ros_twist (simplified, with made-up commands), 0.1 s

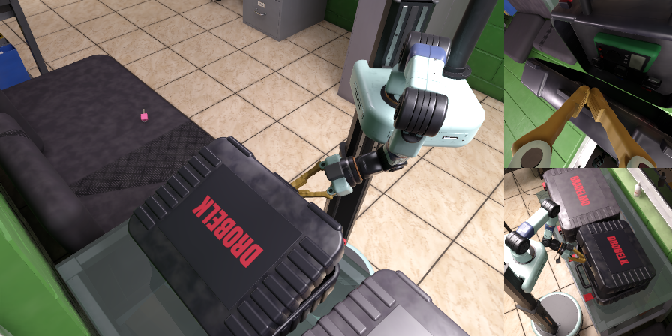R 200 -238 211, 4 -87 -49, 92 23 -33, 0. Camera 774 -345 908, -68 0 -74, -3 100 2

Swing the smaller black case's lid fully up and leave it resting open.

twist: {linear: {x: 0.079, y: -0.087, z: 0.197}, angular: {x: 0.02, y: -0.11, z: 0.05}}
gripper: {position: 0.000}
